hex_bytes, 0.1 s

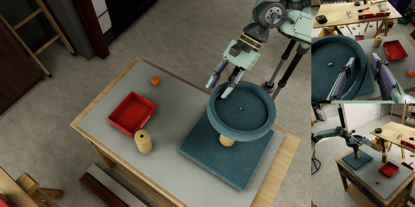R 154 618 436, -51 73 -46, -68 0 74, 43. Camera 922, -7 85 53, 100 8 0

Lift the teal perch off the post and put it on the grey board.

800800800800800800A42
